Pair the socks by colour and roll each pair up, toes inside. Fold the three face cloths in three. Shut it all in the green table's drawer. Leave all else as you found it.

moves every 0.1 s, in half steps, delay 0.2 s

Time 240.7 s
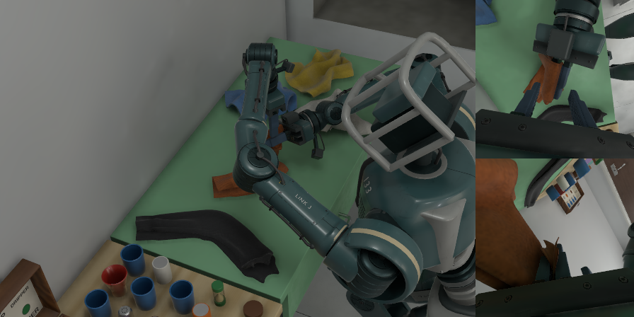C543 R487811597414500449546460421004e602810659 L493802603500600500550500414050e486765531

L500494500
L498486501
L497474499
L496464497e514476502
L495458498
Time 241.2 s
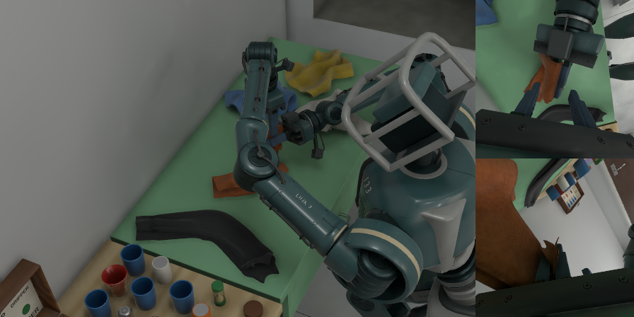C543 R487811597414500449546460421004e602810659 L493800603501600500551500414050e487765531

L494458497
L494472492
L494488488
L491498482
L488500477
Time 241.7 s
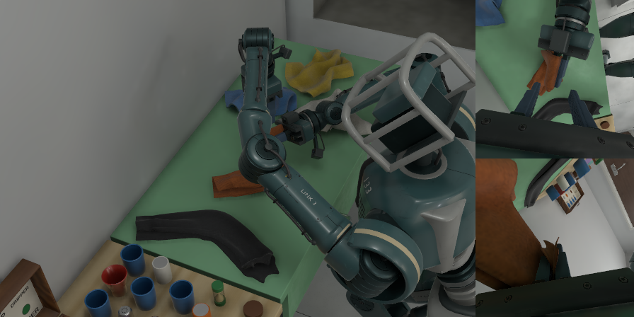C543 R487811597414500449546460421004e602809659 L491790602500600500550500414050e490759531

L487502471
L485502467e479488464
L482500462e480480456
L481500456e476486454
L479502450
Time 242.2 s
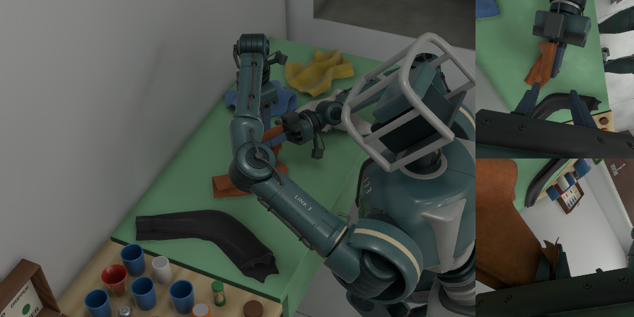C543 R487811597414500449546460421004e602809659 L488790595500600500550500414050e485759524

L477502447
L476502440
L476502436e474500437
L474502432e484486430
L475502434e489486431
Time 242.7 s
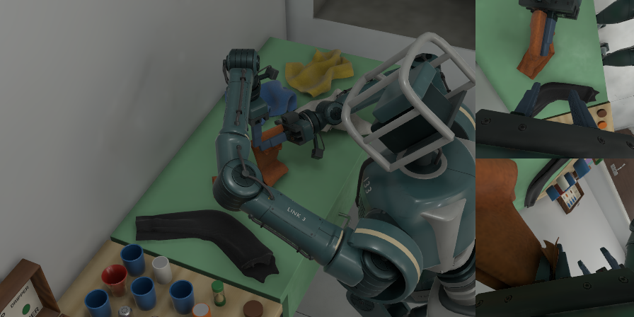C543 R487811597414500449546460421004e602810659 L482791581500600501550500414050e477758510

L479502441e489496440
L482502453
L488502468
L493502479
hold
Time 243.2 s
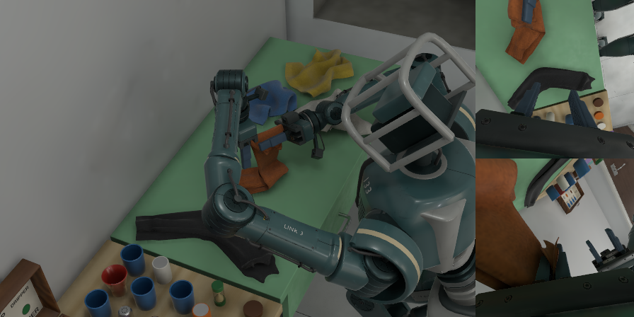C543 R487811597414500449546460421004e602809659 L476791565500600501550500414050e473756493

hold
hold
R500500500503500501500
R500496500508500507500
R498490501519500515500
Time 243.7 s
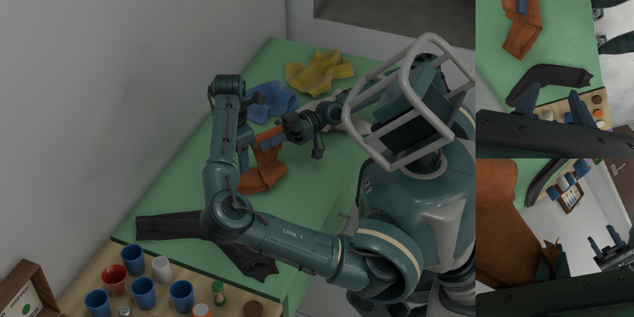C543 R487811597414500449546460421004e602810659 L475791562500600500550500414050e472757490

R498486501533500524500
R496480502546500532500
R496474500560502541500
R496470500571504549500
R496464500580504558500
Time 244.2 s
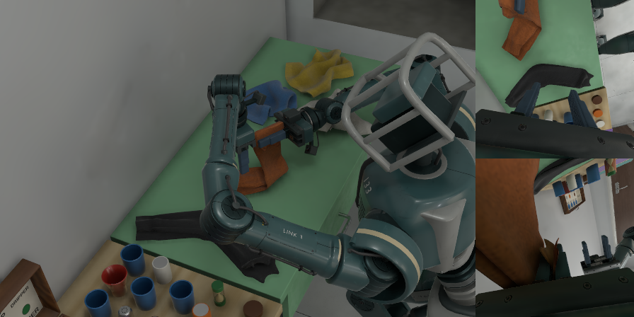C543 R487807597414497449551496414004e601810659 L475791562500600500550500414050e472757490

R496460502587506563500
R498458501590510566500
R498458501593512567500
R499460503595514566500
R499458503593516567500
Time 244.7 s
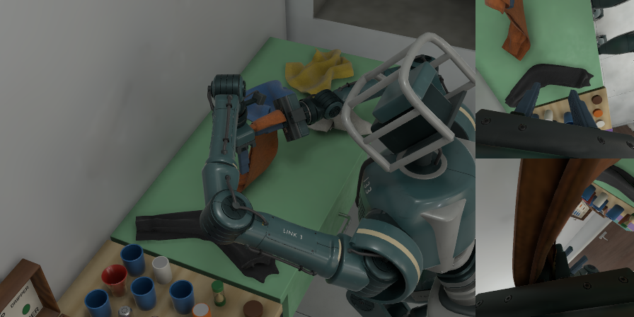C543 R486797598414489450522581445004e600811659 L475791562500600500550500414050e472757490

R501462502588516565500
R502464504580518558500
R504466503574518552500
R503472501564516546500
R503476501552514539500
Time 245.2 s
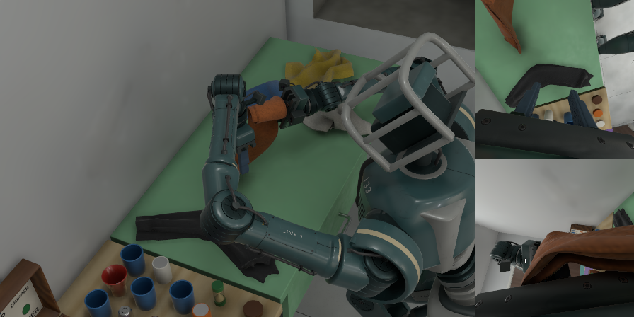C543 R486787598415480451464590524004e599812659 L475791562500600500550500414050e472757490

R501482502540510529500
R501490502525508518500
R501496502512504510500
hold
hold
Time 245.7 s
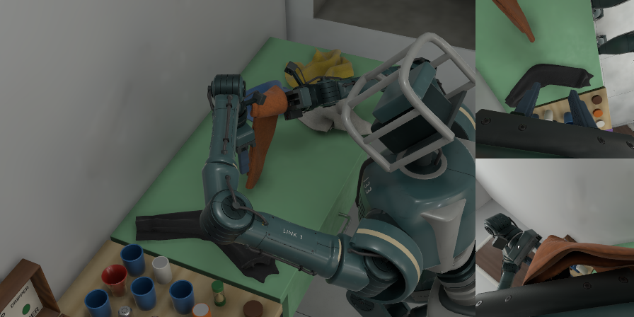C543 R487782599416475451447561559004e598813659 L475791562500600500550500414050e472757490

hold
hold
R500500500502500499500
E500498
E493485
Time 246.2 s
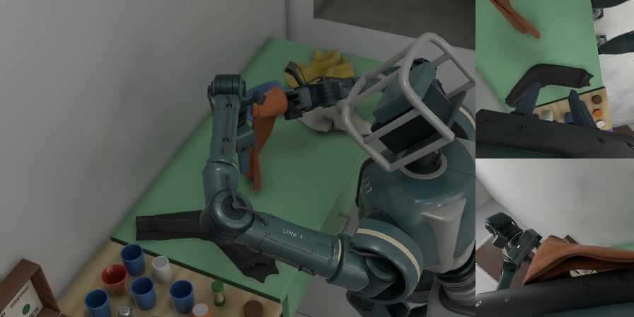C543 R487782599417475451447560560004e598813658 L475791562500600500550500414050e472757490

E481462
E471441
E469439
E478456
hold
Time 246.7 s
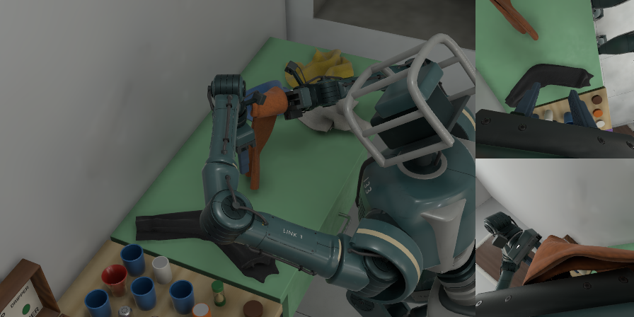C543 R487782599417476450447560560004e598812659 L475791562500600500550500414050e472757490

hold
hold
hold
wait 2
R500498500505502504500
R500498500513504508500
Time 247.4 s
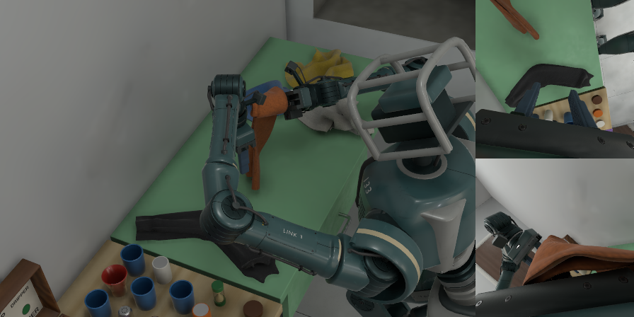C543 R487782599417476450447560560004e598812659 L475791562500600500550500414050e472757490

R500500500522506514500
R500500500534510520500
R500500500546514526500
R500500500555516532500
R500500500557516535500
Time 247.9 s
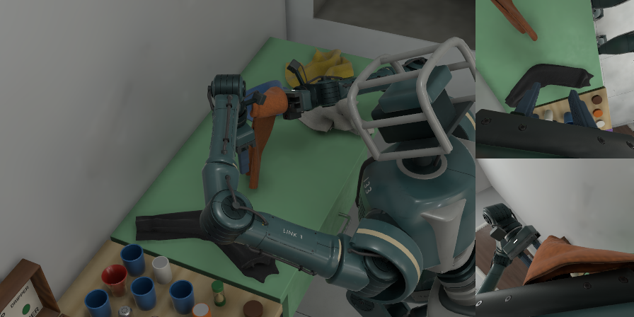C543 R487782599417476451445544571004e598813659 L475791562500600500550500414050e472757490

R500500500557518535500
R500500500559518534500
R500500500559518534500
R500500500560518536500
R500500500560518536500
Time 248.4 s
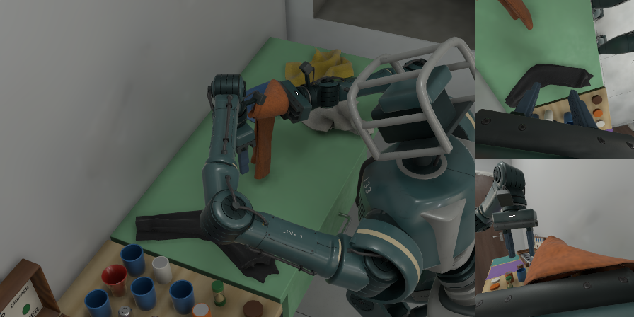C543 R487782599416475451454483587004e598813658 L475791562500600500550500414050e472757490

R500500500559518534500
R500500500559516534500
R500500500559516534500
R500500500559518534500
R500500500559518534500
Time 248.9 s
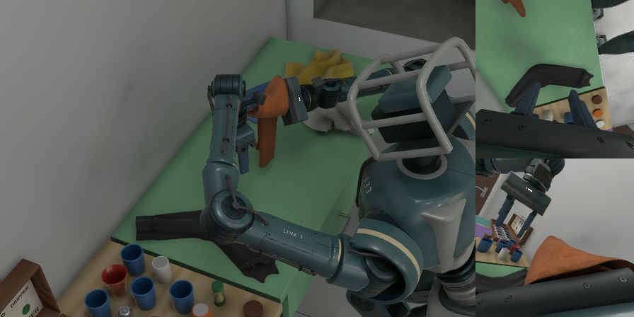C543 R487782599416475451484426566004e598814658 L475791562500600500550500414050e472757490

R500500500559518534500
R500500500559516534500
R500498500556516534500
R500500500548514530500
R500500500538512522500
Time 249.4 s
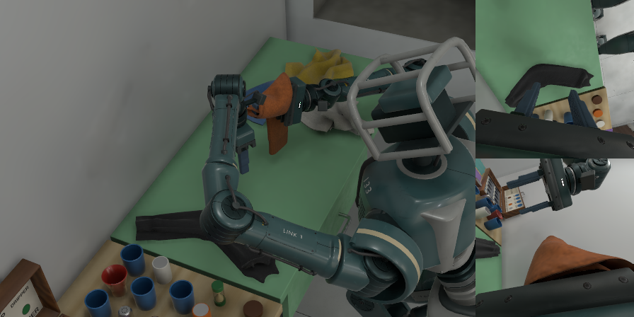C543 R487782599417475451520403515004e598813658 L475791562500600500550500414050e472757490

R500500500526508516500
R500500500517504510500
R500500500508502504500
hold
hold
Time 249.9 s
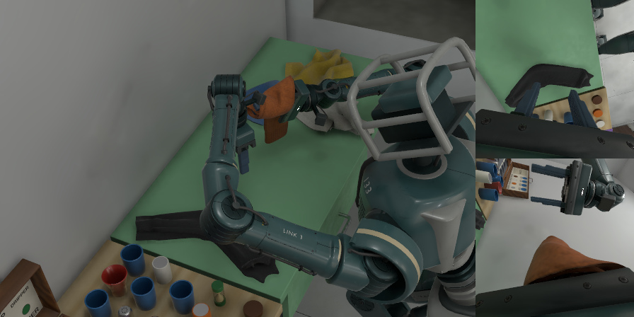C543 R487782599417474451539410481004e598814658 L475791562500600500550500414050e472757490

hold
hold
hold
hold
hold
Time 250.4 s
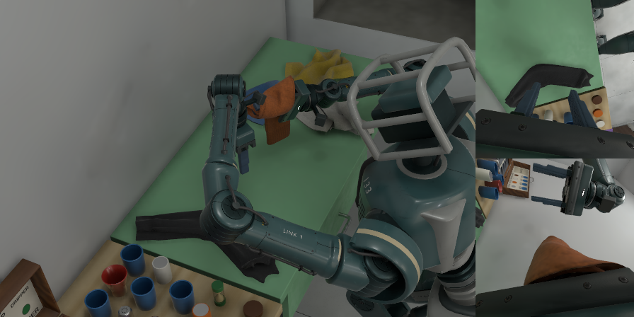C543 R487781599417475451539410480004e598814658 L475791562500600500550500414050e472757490

hold
hold
hold
hold
hold
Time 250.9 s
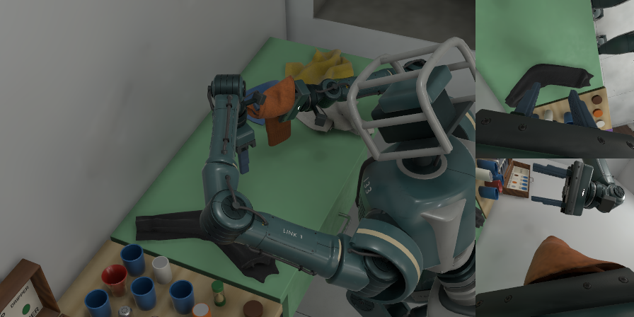C543 R487781599417475451539410481004e598814658 L475791562500600500550500414050e472757490

hold
hold
hold
hold
hold
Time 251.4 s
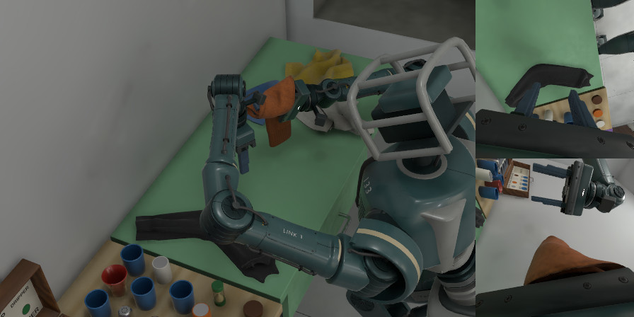C543 R487781599417475451539410481004e598814658 L475791562500600500550500414050e472757490

hold
hold
hold
hold
hold
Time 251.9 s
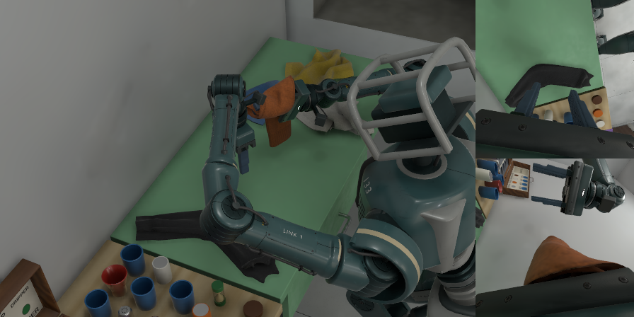C543 R487781599417475451539410481004e598814658 L475791562500600500550500414050e472757490

hold
hold
hold
hold
hold
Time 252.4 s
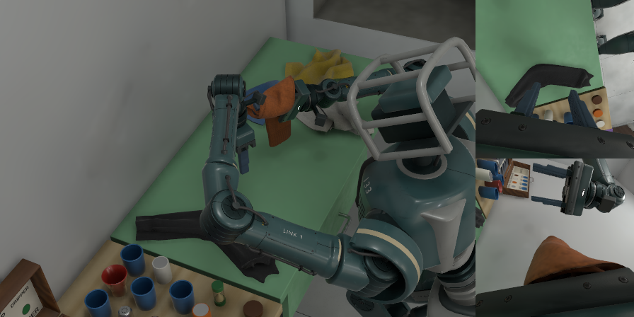C543 R487781599417475451539410481004e598814658 L475791562500600500550500414050e472757490

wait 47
R500500500496498498500
R500500500491496494500
R500500500479494488500
R500500500470492482500
R500500500458488476500
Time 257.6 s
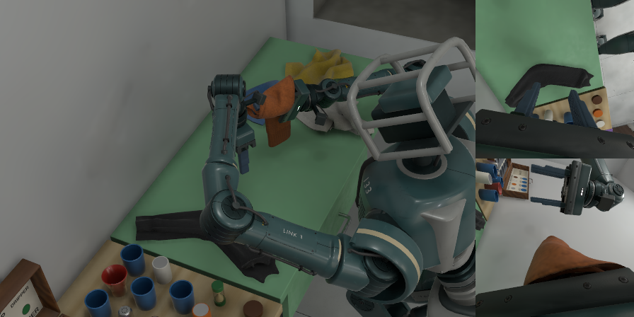C543 R487781599417475451537409484004e598814658 L475791562500600500550500414050e472757490

R500500500448484468500
R500500500437482464500
R500500500429480459500
R500500500427478456500
R500500500427476456500
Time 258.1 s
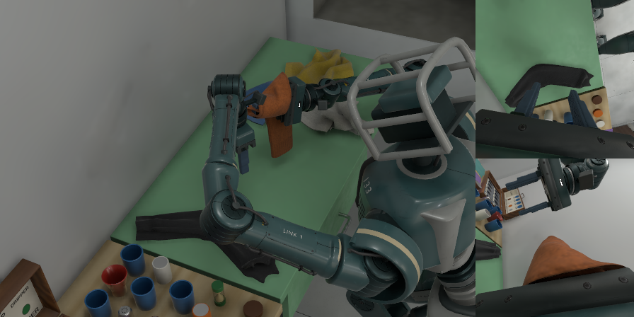C543 R487781599417474451512405529004e598814658 L475791562500600500550500414050e472757490

R500500500424476456500
R500500500424478456500
R500500500424478456500
R500500500424478456500
R500500500424478456500
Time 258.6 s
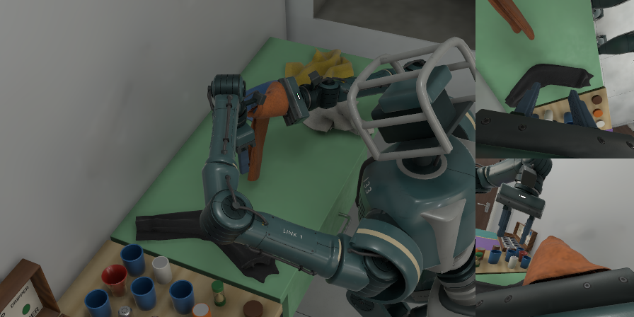C543 R487781599417474451467452581004e598814658 L475791562500600500550500414050e472757490

R500500500424476456500
R500500500424476456500
R500500500426478454500
R500500500427478456500
R500500500424478456500
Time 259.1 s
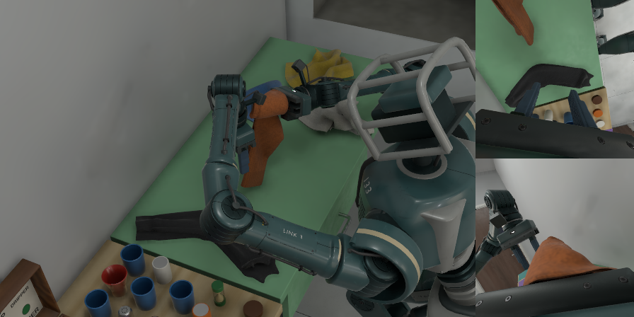C543 R487781599417474451445534576004e598814658 L475791562500600500550500414050e472757490

R500500500424478456500
R500500500424478456500
R500500500425478457500
R500500500425478457500
R500500500424476456500
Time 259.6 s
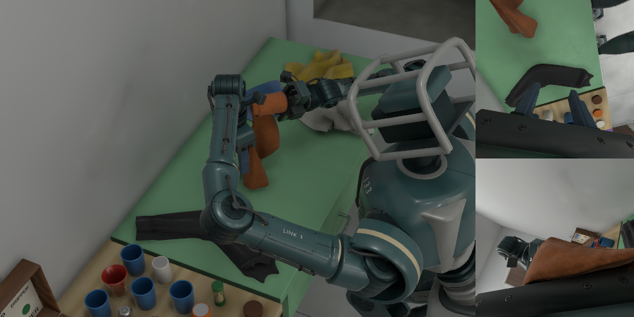C543 R487782599416475451462591518004e598814658 L475791562500600500550500414050e472757490

R500500500424476456500
R500500500424478456500
R500500500427478456500
R500500500435480460500
R498500501444484466500
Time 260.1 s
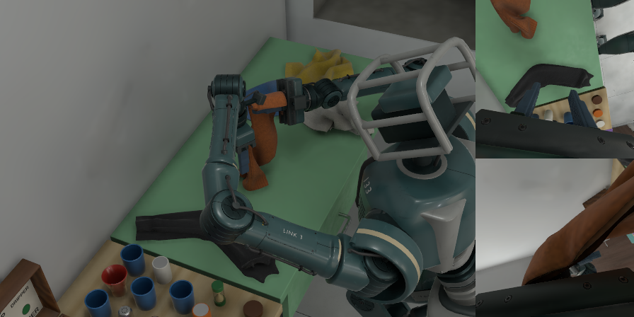C543 R487782599417475451506584446004e598814658 L475791562500600500550500414050e472757490

R500500500454486474500e498520494
R500500500463490479500
R500500500475492486500e499508498
R500498500487496492500e499510498
R500502500495498496500
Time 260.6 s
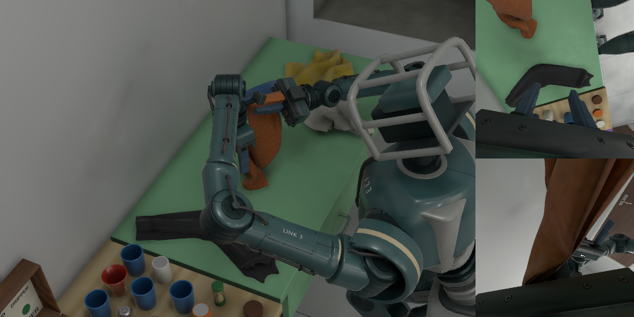C543 R486782599417475451536543417004e598815658 L475791562500600500550500414050e472757490

hold
hold
hold
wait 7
R500502497500500497500e503472510
R500504497503500493500e507444517
